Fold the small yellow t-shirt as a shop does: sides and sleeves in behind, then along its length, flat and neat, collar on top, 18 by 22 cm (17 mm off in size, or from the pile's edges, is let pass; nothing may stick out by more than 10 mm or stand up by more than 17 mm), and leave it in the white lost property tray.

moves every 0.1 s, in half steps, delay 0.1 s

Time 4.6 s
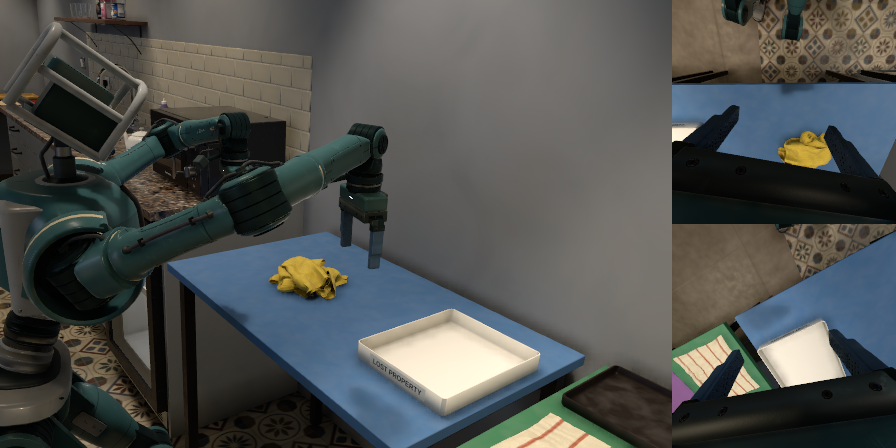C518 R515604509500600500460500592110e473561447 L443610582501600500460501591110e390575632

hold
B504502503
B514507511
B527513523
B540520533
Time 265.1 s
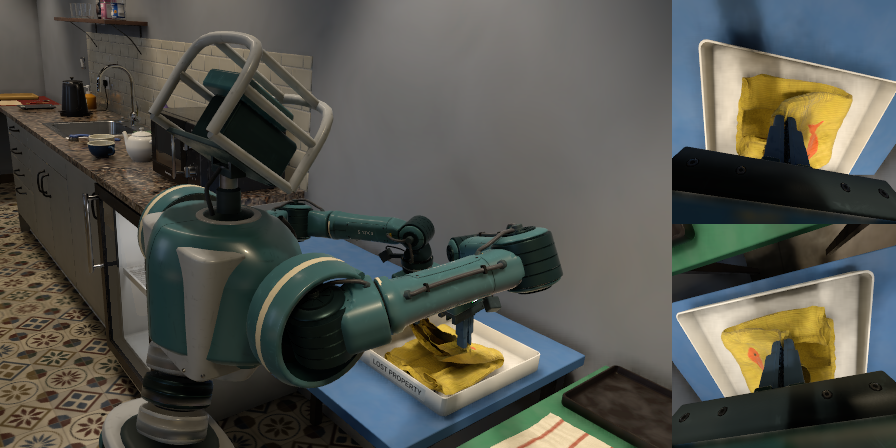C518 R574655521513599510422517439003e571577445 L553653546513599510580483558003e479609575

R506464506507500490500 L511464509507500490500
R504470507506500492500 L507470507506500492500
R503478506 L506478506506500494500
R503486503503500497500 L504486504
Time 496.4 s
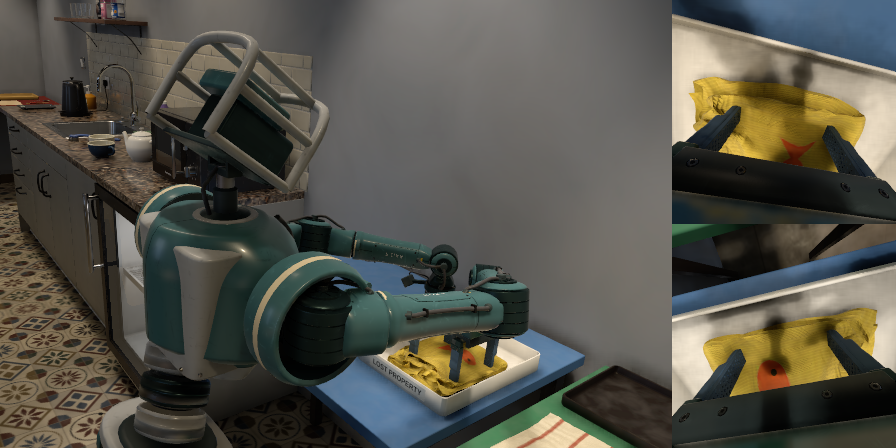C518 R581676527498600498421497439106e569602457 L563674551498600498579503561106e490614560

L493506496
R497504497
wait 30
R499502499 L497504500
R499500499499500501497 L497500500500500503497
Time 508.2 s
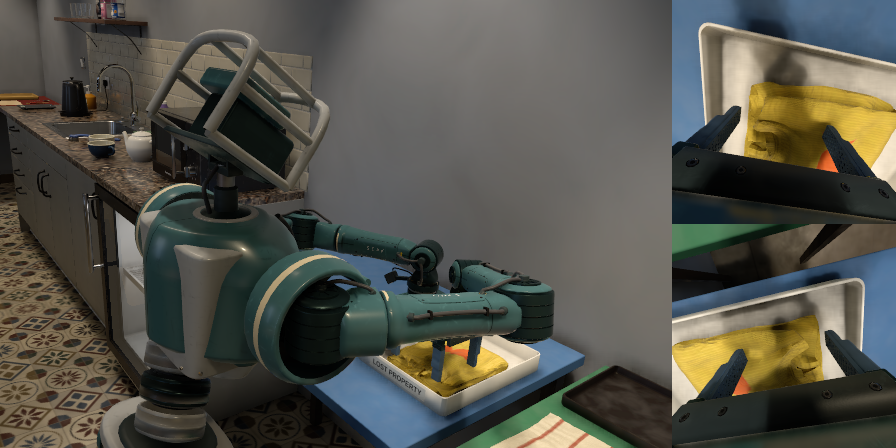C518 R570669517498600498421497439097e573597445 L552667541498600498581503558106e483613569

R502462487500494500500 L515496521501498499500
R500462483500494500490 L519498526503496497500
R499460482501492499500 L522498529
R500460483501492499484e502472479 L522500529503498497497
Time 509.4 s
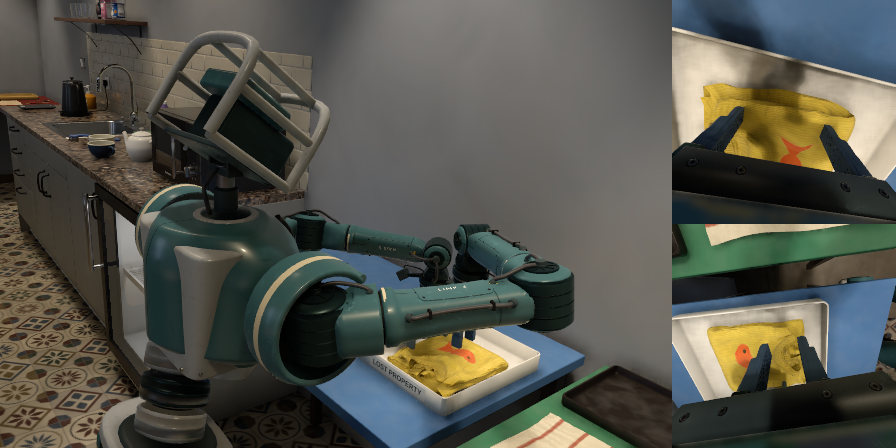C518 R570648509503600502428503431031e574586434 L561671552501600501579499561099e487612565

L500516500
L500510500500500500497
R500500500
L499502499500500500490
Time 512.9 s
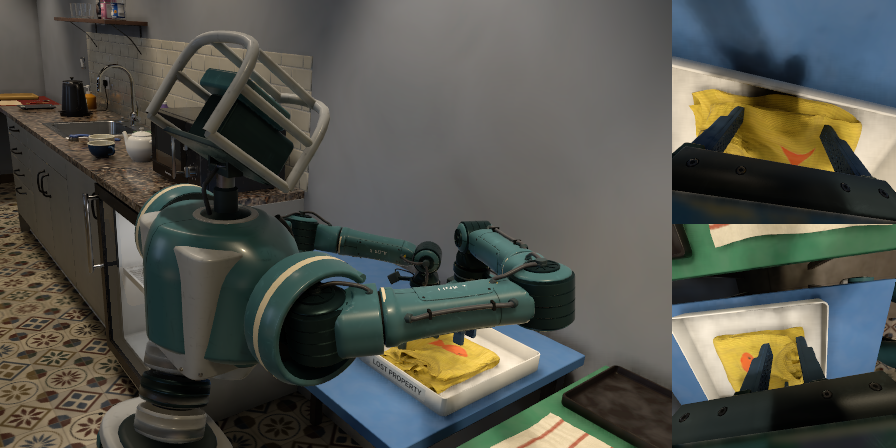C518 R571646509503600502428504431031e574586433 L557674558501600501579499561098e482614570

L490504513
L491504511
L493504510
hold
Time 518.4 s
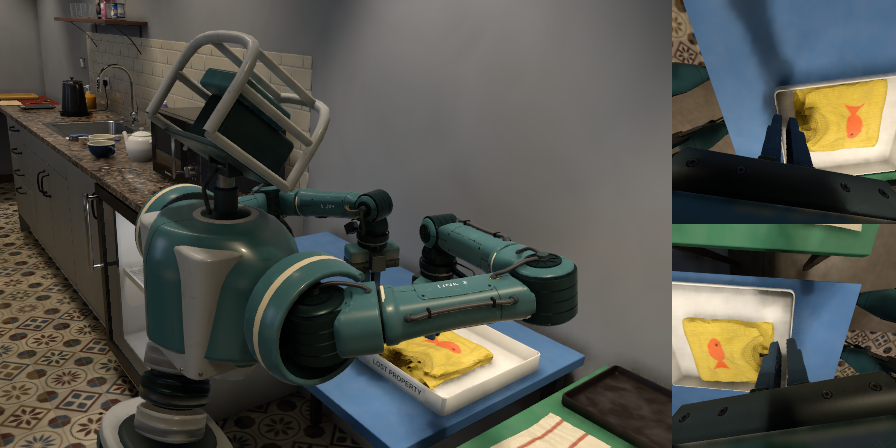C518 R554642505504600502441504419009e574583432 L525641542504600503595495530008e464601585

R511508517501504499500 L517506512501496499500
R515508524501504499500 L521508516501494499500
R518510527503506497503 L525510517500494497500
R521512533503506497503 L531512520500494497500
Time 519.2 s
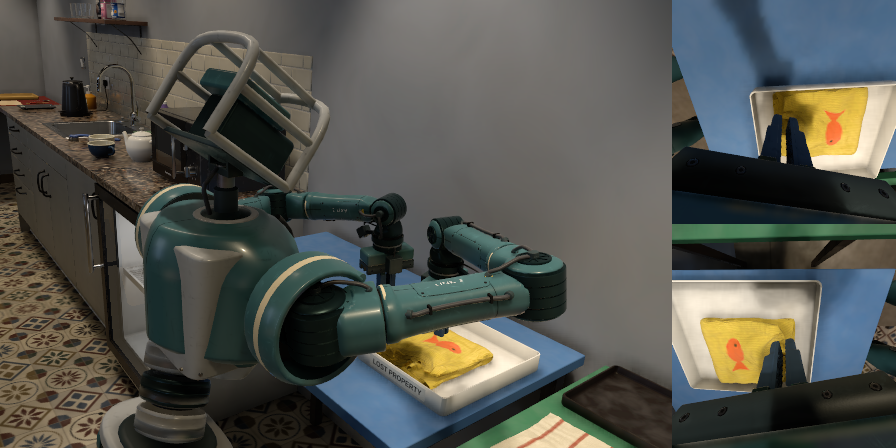C518 R561646516506600504436507424006e573585440 L535645549506600505592493538008e467603584

R532518550504510496500 L545518532501490496503
R536518551504508496500 L548518535501488496497
R537520556504508496500 L552518533501488496500
R539520560504508496500 L553518537503488494500
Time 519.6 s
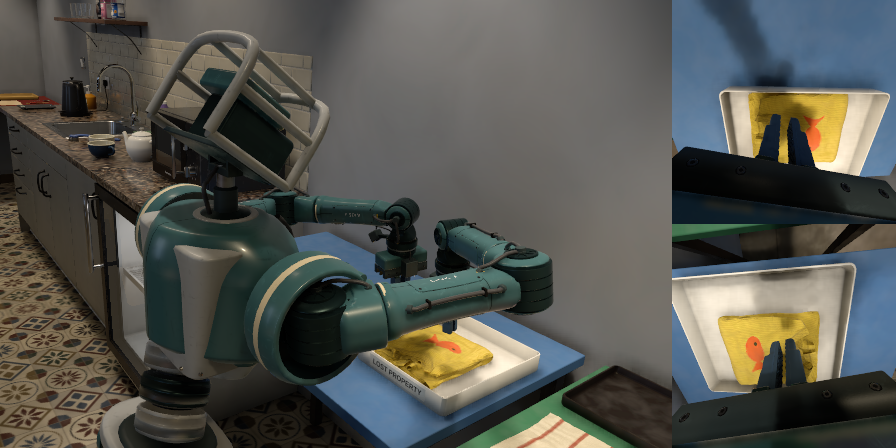C518 R567650526509599506431510428006e572587448 L545649556507600506589491545008e471604581

R540520564507508496500 L555518539503490494500
R540518564507508496500 L555518539503490494500
R540518561506508494500 L553518537503490494500
R539520560506508494500e471512556 L549520536503490494500
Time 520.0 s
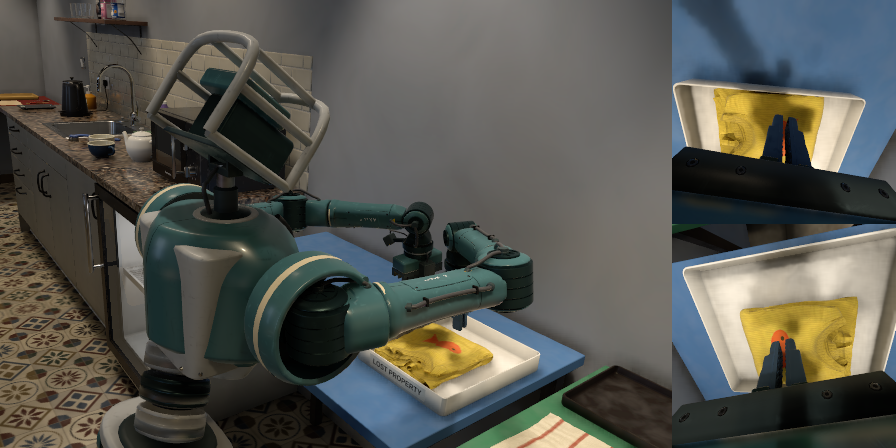C518 R576654539512599509427515433006e568591459 L556652564510599508584487552005e477604576

R537522556506508494504 L548522535503490494500
R538522547504508496504 L543522533503492494500
R535526539504508496500 L539524529503492494500
R531530532504506496497 L535530527503494494500
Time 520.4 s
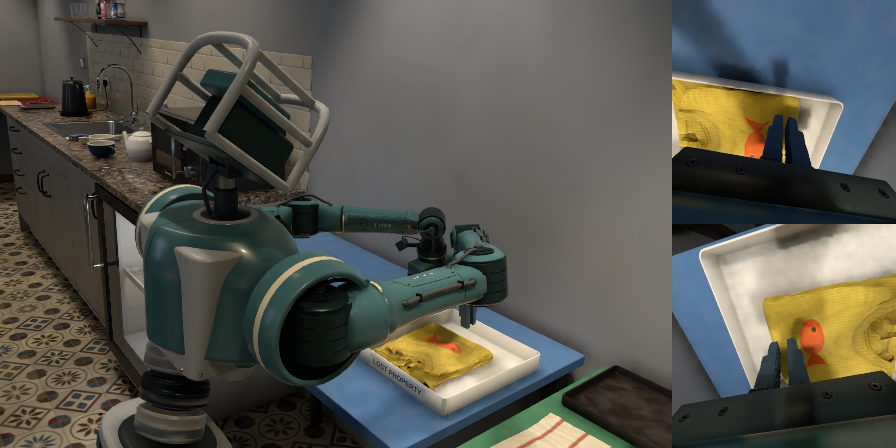C518 R583659550515598511424519438010e562595470 L566657571513599510580484558005e484605570

R528536526 L531536523501496496500
R522542517 L524540519
R517544512 L517542512
R510540507 L508540506
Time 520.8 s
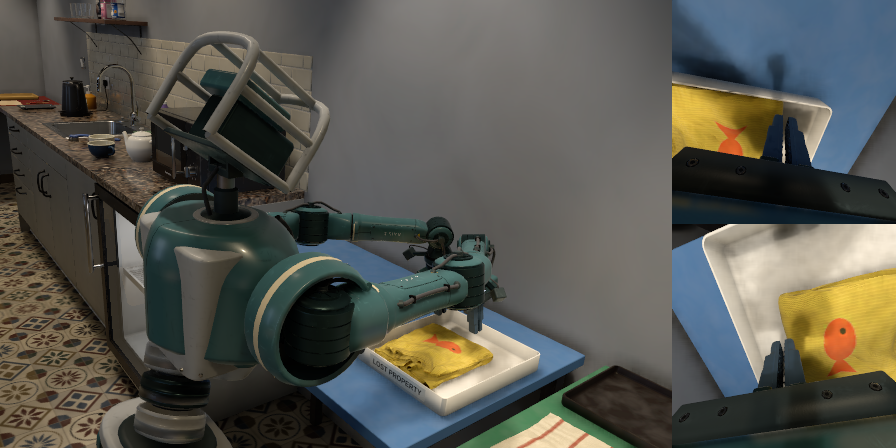C518 R589666555517598512423521440004e555602478 L572664576515598511578481560005e489608564

R503534503 L503534503
R499528501 L500528500
R500526500 L500524500
R500520500 L500520500
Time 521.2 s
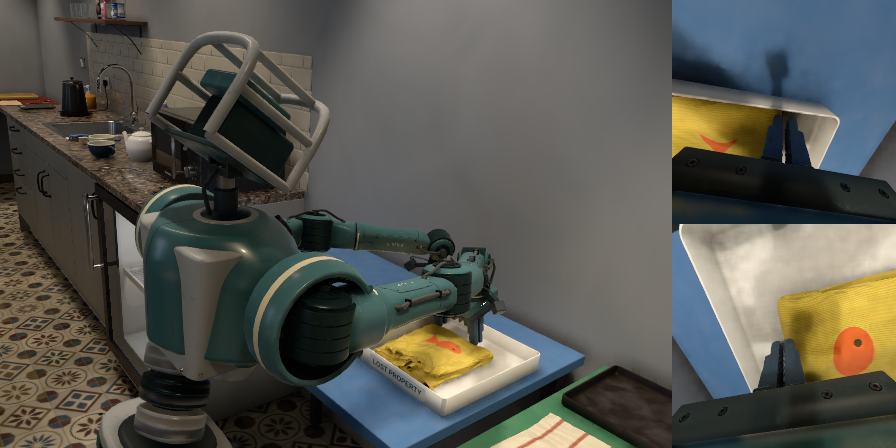C518 R590674556517598512423521440004e552607481 L574671577515598511578481560005e491611560

R500512500 L500512500
R500506500 L500506500
hold
hold
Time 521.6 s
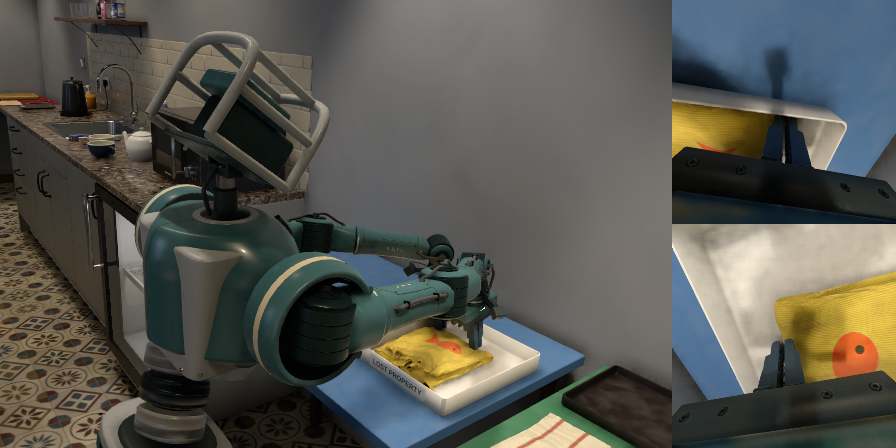C518 R590676556518598513423522440004e551608482 L574674577515598512578481560005e491612560

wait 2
L500504500
R500508500 L500506500
R501510501 L501508501
L501510501
R500510500 L501510501
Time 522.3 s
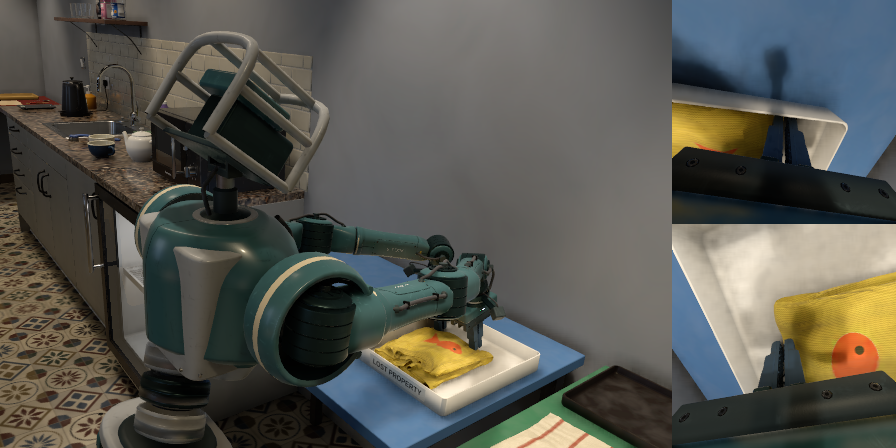C518 R590676556518598513423522440004e550608482 L574674577515598512578481560005e491612559

R500512500 L501510501
R503512500 L501512501
hold
R501514499
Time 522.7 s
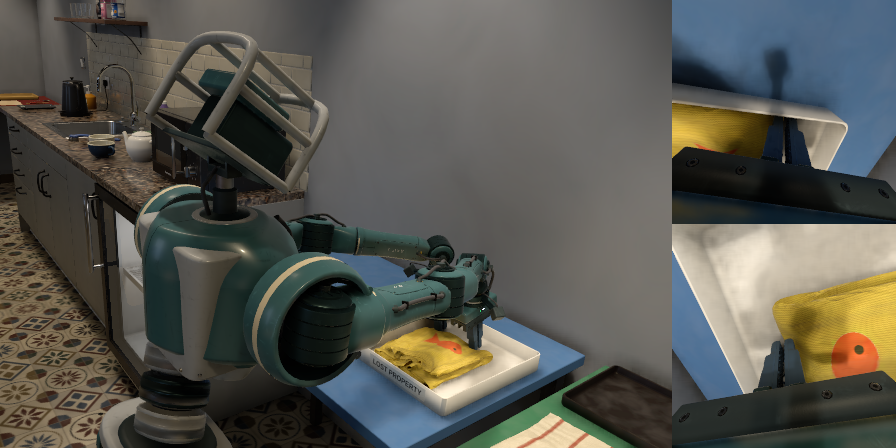C518 R590676556518598513423522440004e549609483 L574675577515598512578481560005e492612559

hold
hold
R501510499 L501510501
R501506499 L501506501
R501498499 L501498501
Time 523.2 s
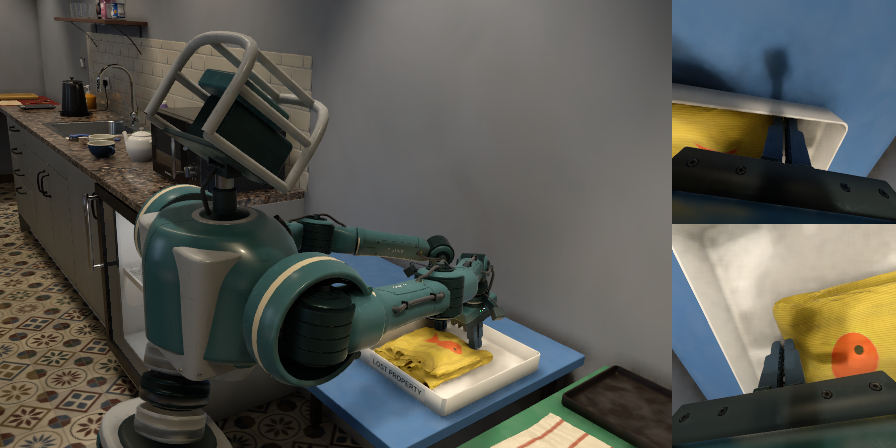C518 R590676556518598513423522440004e549609483 L574675577515598511578481560005e492612558

R501488499501502501500 L500488500
R501478499 L500478500
R501472499 L500472500
R500472500 L501472499
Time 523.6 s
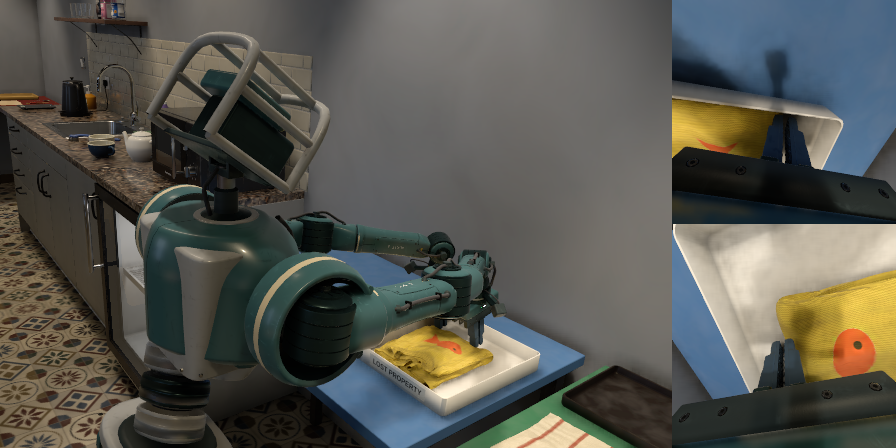C518 R590673556517598513422522441004e552607481 L574672577515598511578481560005e491611560

R499476499500500500504 L499476496500500503503
R492480491499500504500 L493480490499500504500
R485484481496500507505 L487484484497500503504
R478486471494500508500 L478486477496500504500
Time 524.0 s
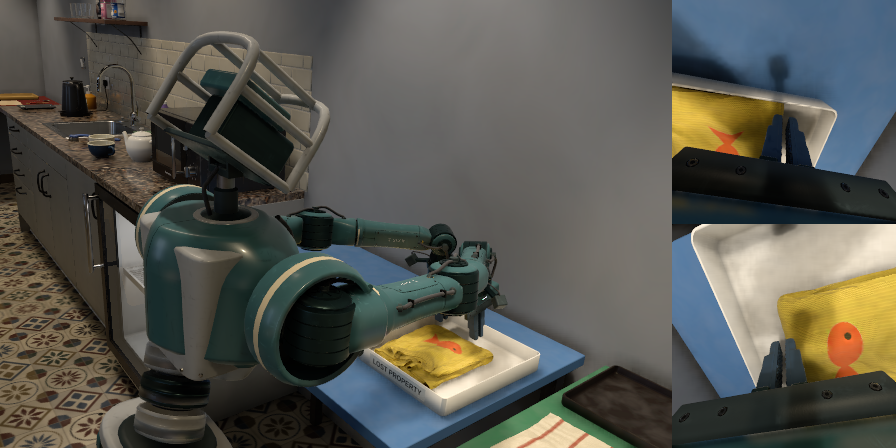C518 R589669555516598512422520441010e554604479 L573667575513599511578483560010e491609561

R471488464494500508505 L471488467494500506504
R467492457494500508500e536478457 L467492463496500507500
R464496454493500507503e532482458 L464498463496500507504
R462502456493500507500 L464502463496500507500
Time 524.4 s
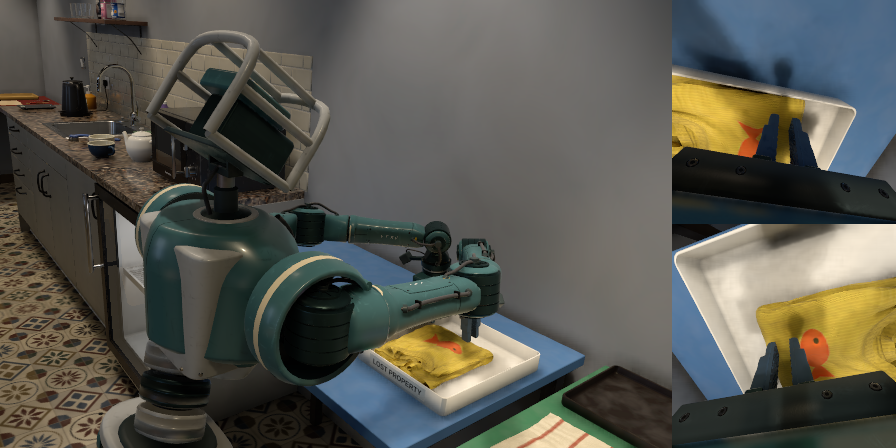C518 R583666547510599508421513440019e561601471 L567664569510599508579488560018e487609566

R465508459494500508504 L465508461494500506504
R471510464496500507500 L469512466494500506500
R476512470496500507500 L475514471496500507500
R483516480 L482516481
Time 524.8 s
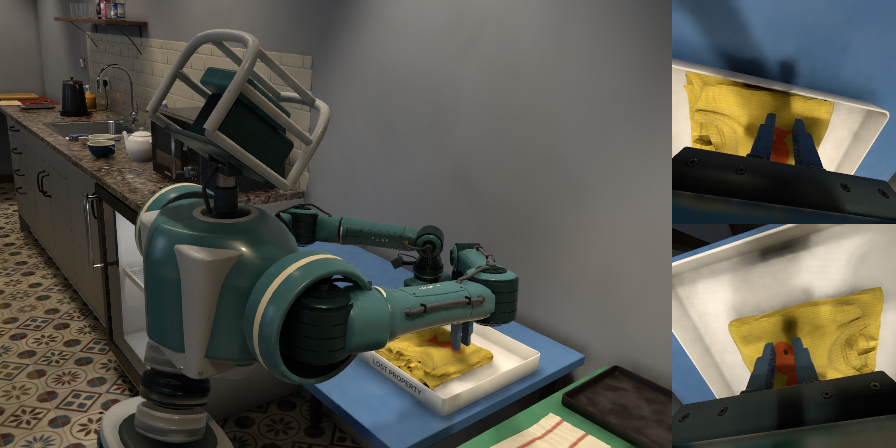C518 R577668539506600505421508440022e566600463 L560666561506600505579493561023e483610570

R490518490497500503500 L490518490497500503500
R496524496 L494522497
R497526500 L497526497
R499528499 L499528499
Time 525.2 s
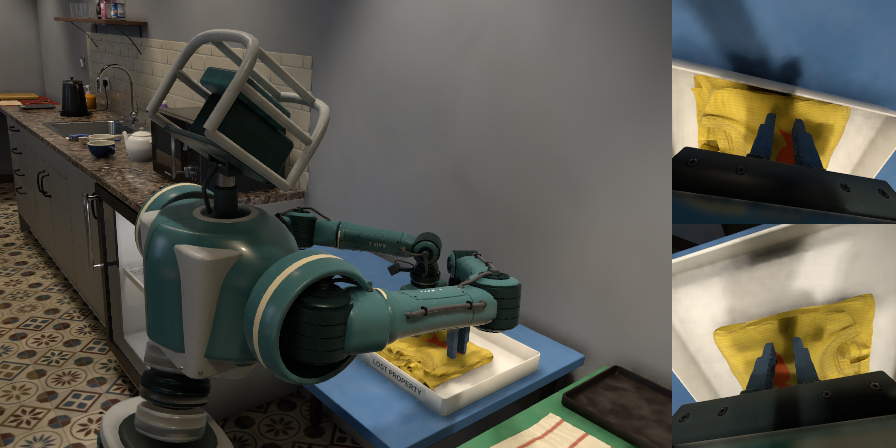C518 R575672537504600503421505439022e567602462 L558670559504600503579495561023e482612571

R500524500 L500524500
R500516500 L500516500
R500510500 L500510500
hold
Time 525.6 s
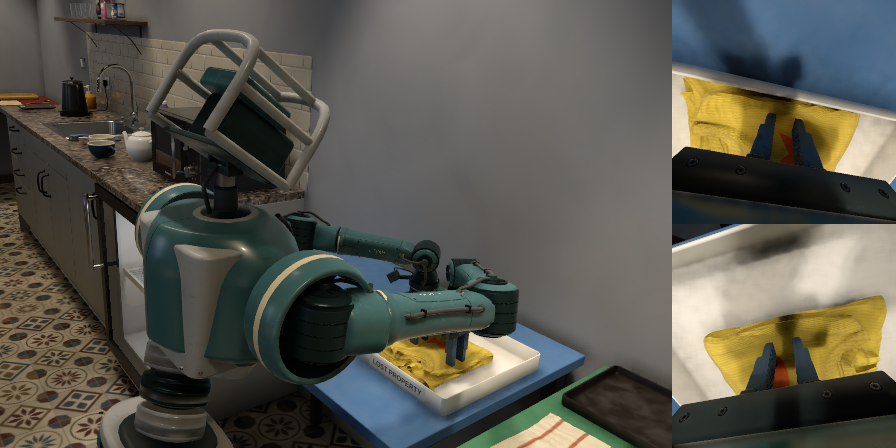C518 R575676537504600503421505439022e566605462 L558674559504600503579495561023e482615570

R500504500
hold
hold
hold
R500504500 L500504500
R500506500 L500506500
hold
hold
R500506500
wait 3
R501506501499500501509 L500506500500500500509
R504506504 L503506500499500501500
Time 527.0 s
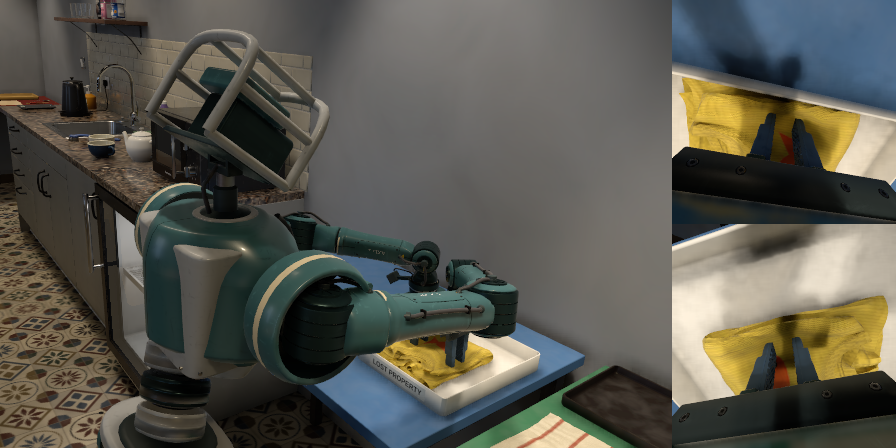C518 R575676537504600503421505439022e566605462 L558674559504600503579495561023e482615570

R506506506499498501518 L506506503499500501515
R508506506497498503500 L508506506497500503500
R508506506497498503511 L510506507497498503511
R510508507497500503500 L510506507
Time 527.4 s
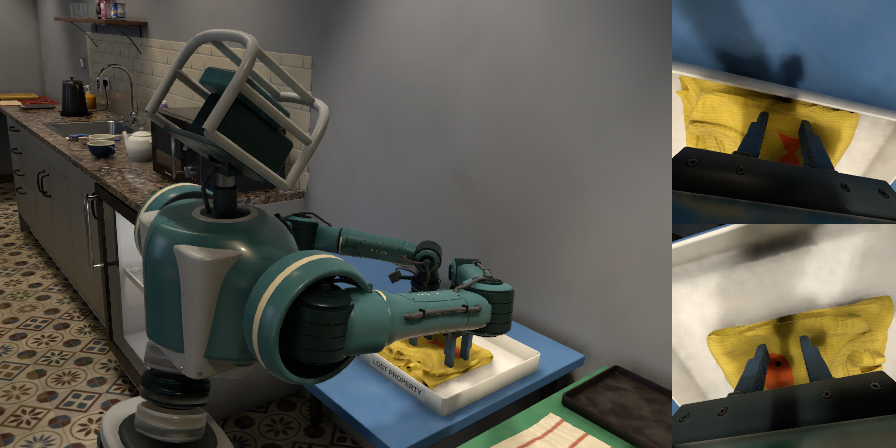C518 R576676538503600502421503439045e565605464 L559674560503600502579497561044e483615569

R510508507497500503512 L510506507500500503512
R510506507 L510506510499500504500
R510508507499500501512 L510506510497500503512
R510506507499500501500 L510506510499500501500
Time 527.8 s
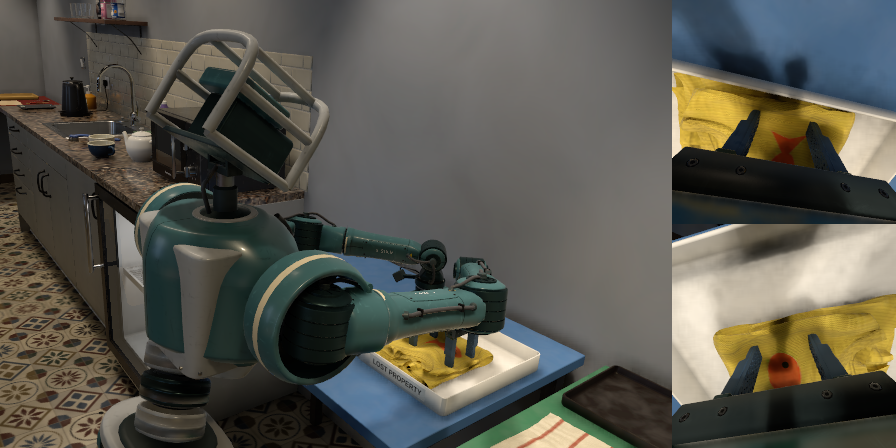C518 R578676540501600501421501439065e563606467 L561675561501600501579499561064e485614566

R510508507499500504512 L510506510499500501512
R510508507 L510506510
R510508507499500501512 L511506509499500501512
R511508509 L511506509500500503500
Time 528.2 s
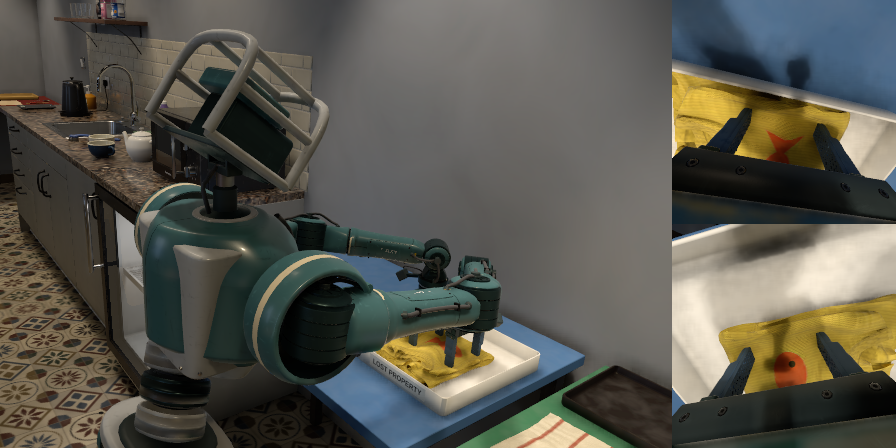C518 R580676541499600500421500439085e561607470 L563675563500600500579500561084e487614564

R511508509499500501511 L510506510500500503511
R510508507 L510506510499500501500
R510508507499500501509 L510506510499498501509
R510508507 L508506509
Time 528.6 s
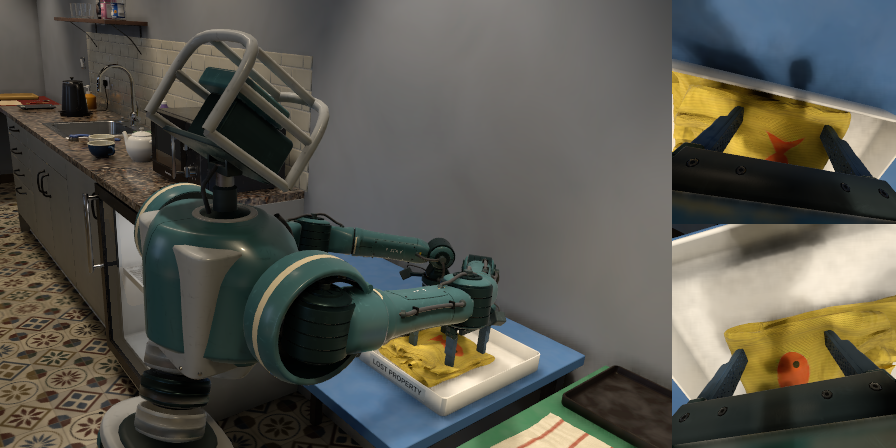C518 R582677543499600499421499439103e559607473 L565675564499600499579501561103e490613561

R508508506 L507508510
hold
hold
hold
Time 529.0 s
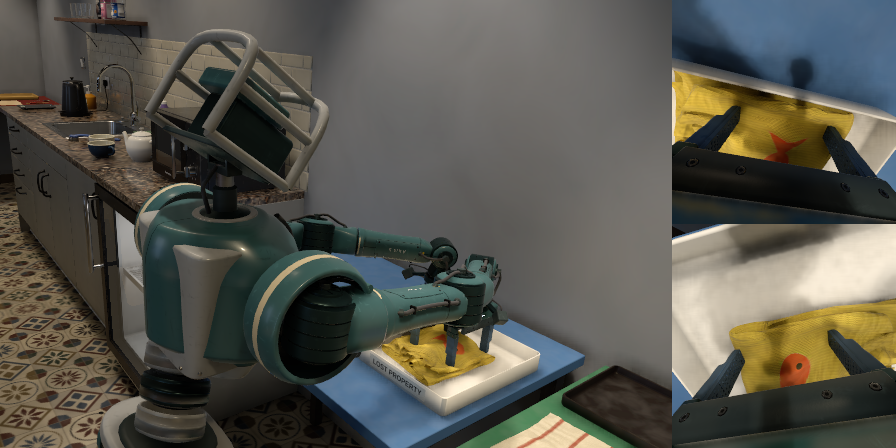C518 R583677544499600499421498439107e556608476 L566675565499600499579501561107e492612558

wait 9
L499506501
L496506501
L496508501
R500508500499500501500 L494508500
L493506498
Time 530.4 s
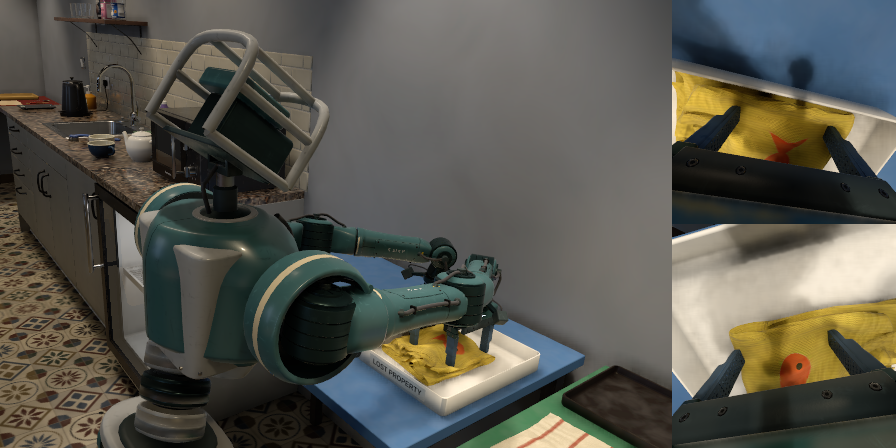C518 R583677544498600499421498439107e556608476 L566675565500600499579501561107e491612559

R500506500 L492506497
L492508497
L490508496
R501508499 L490506496
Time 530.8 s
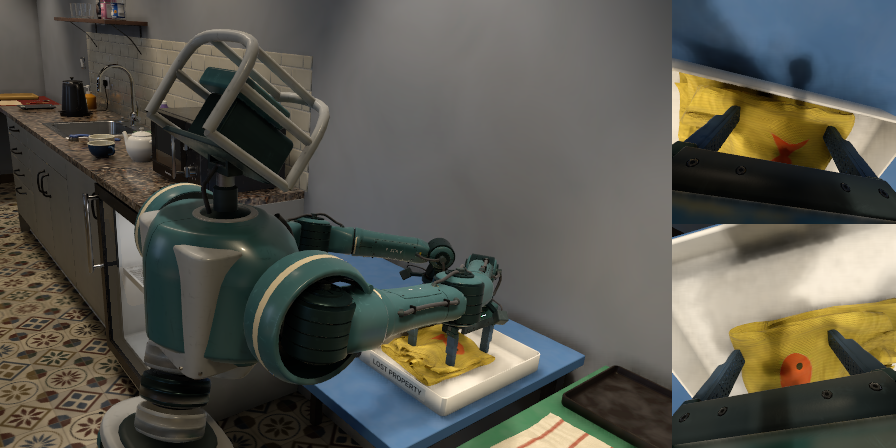C518 R583677544498600499421498439107e556608476 L565675564500600500579500562107e490613561

R501508499499498501500 L490506496
L490508496
L492508497
L493506498
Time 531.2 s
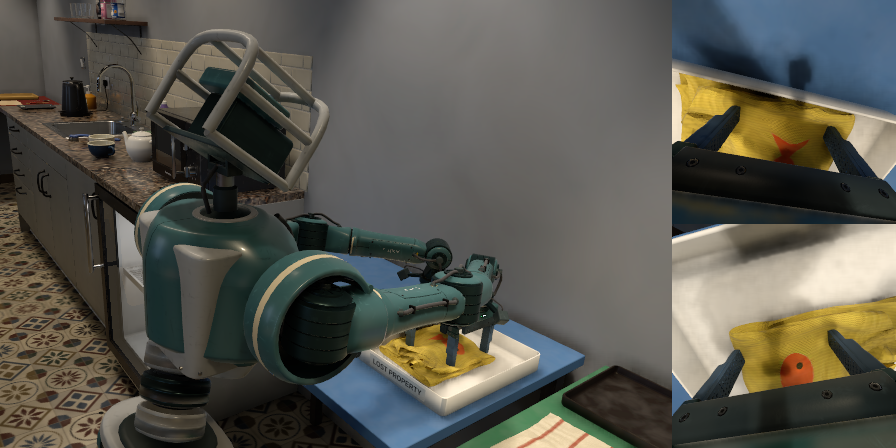C518 R583677544498600498421497438107e555608477 L563675563500600500579500562107e488613563

L493506498
hold
hold
hold
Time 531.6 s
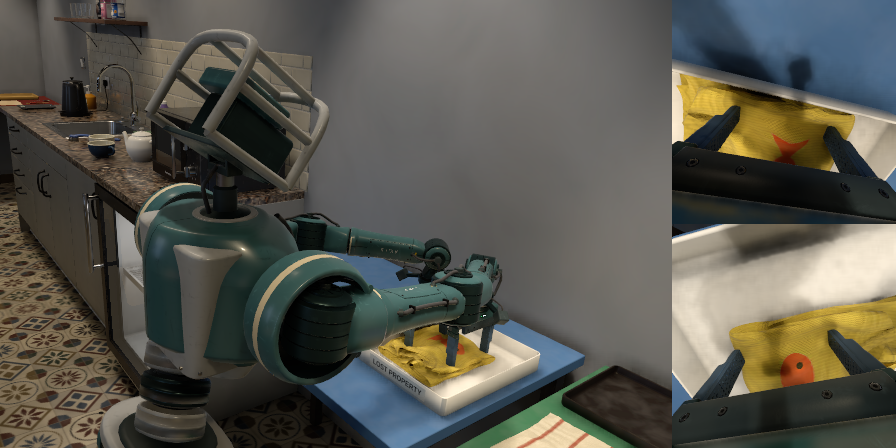C518 R583677544498600498421497438107e555608477 L562675563500600500579500562107e488614564

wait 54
L497508500
L496506499
L493506498
L492506497
L492506497
L493506498
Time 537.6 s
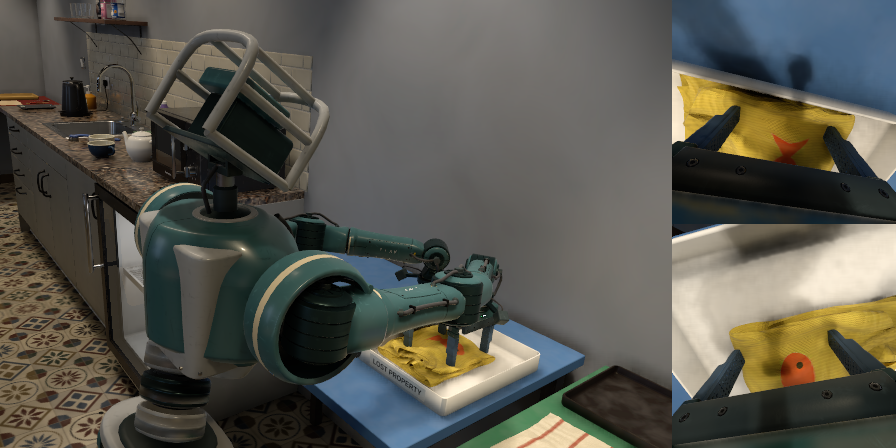C518 R583677544498600498421497438107e555608477 L562675562500600500579500562108e487614565

hold
hold
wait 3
R499502499 L497502500
R499496499 L497498500
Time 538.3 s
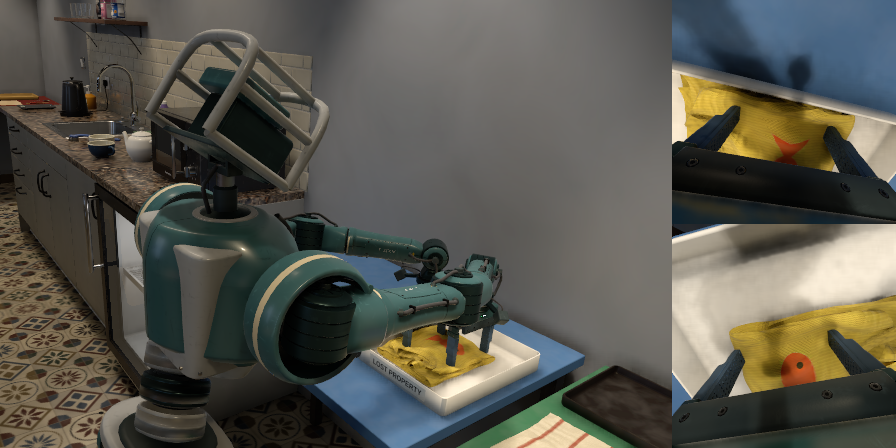C518 R583677544498600498421497438107e555608477 L561675562500600500579500562108e486614565

R500488500 L497488500
R500480500 L497478500
R500470500 L500468500
R500464500500500500495 L501464501500502500495
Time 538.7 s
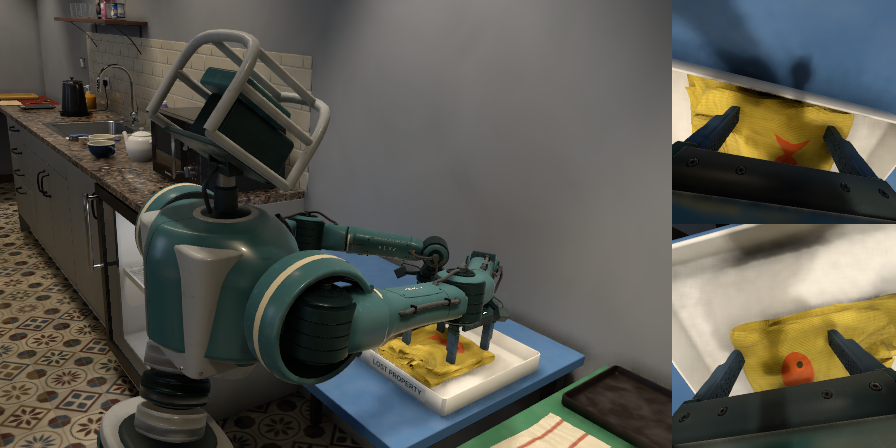C518 R583675544497600498421497438108e556607476 L561672562499600499579501562108e486613566

R500460500 L500462500
R497460497501498499485 L499462499500502500489
R493460490501496499500 L492462497501504499500
R488460481503494497484 L483462491501508499484
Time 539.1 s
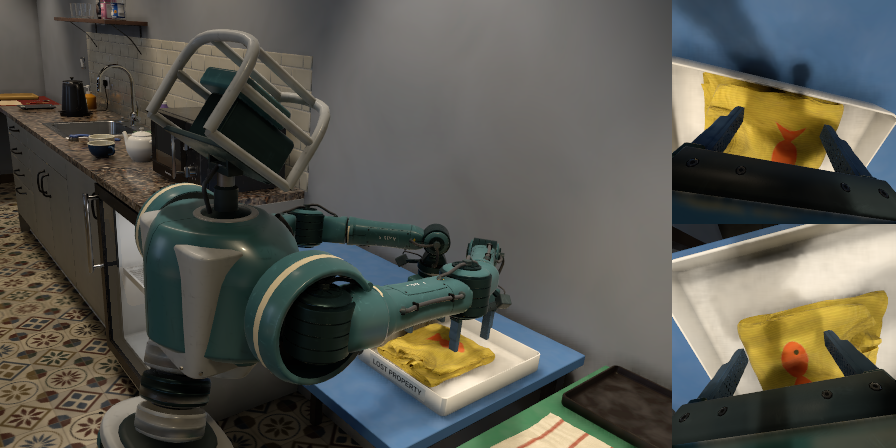C518 R583667544498600498422497438094e558603474 L561664562499600499580501561094e486609567

R478458471501492496500 L472462488503510497500
R468460461501492496482e538470441 L463462485503510497481
R462462453503494497500e536470434 L455466482501508499500
R457464447503494497481e532472433 L451466478501508499481
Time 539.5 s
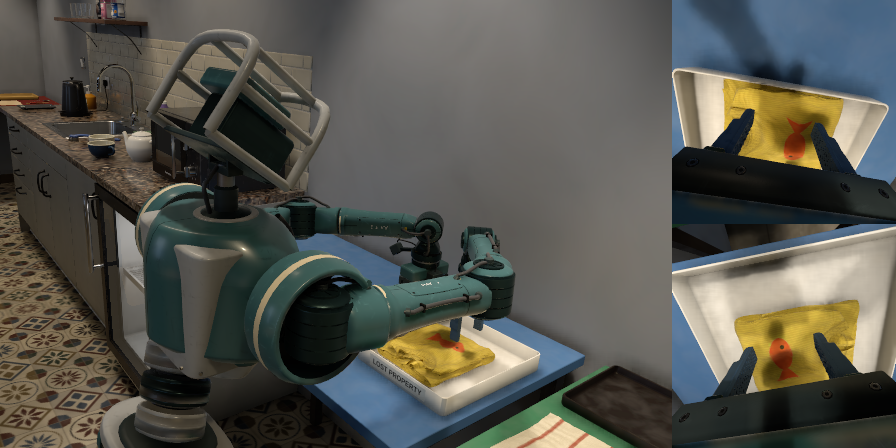C518 R578658538501600500425501434069e565598464 L555657560501600502583498555069e481606573

R457466447503492497500 L451468475501510499500
R460470447501492496483 L451470475501510499484
R464472451501490496500 L456470475501512499500
R465476453501488499487 L459476475501514499488
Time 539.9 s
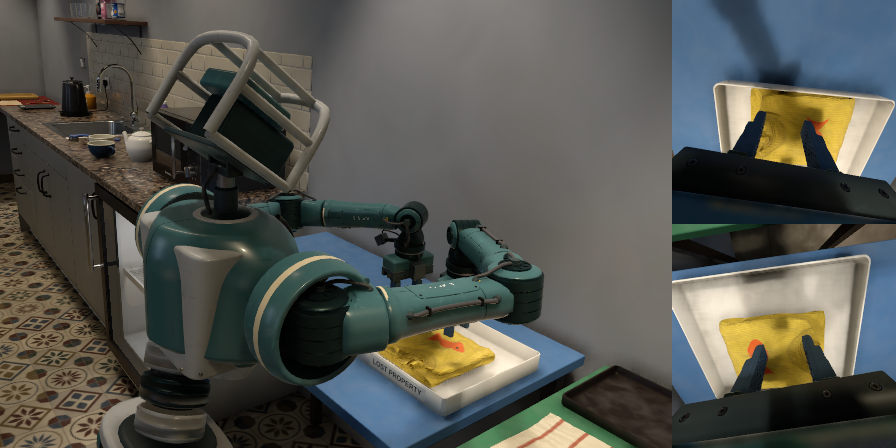C518 R570651527504600503428505431042e571593451 L545650555503600503587496550042e473605579

R468480456500488500500 L462480478501514499500
R471480456499490499490 L462480478501514499490
R472482460500490497500 L465482478500514500500
R474486461501492499494e505484465 L468484478500512500493
